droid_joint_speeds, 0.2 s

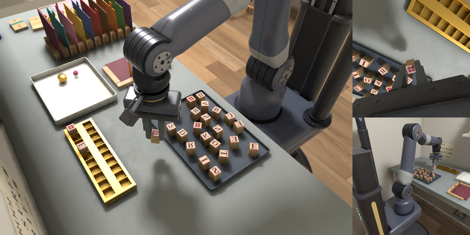R joints -6 23 79 0 79 -40, 494 44 866, -1 0 -100, 71 -70 0, 19. Torso joints 284. Base. Camera 706 423 1390, -39 -55 -74, -82 58 0

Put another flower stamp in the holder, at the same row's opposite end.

[-0.09, 0.70, -0.99, 0.02, 0.27, -1.23, 0.86, 0.000, 0.000, 0.000, 0.00]
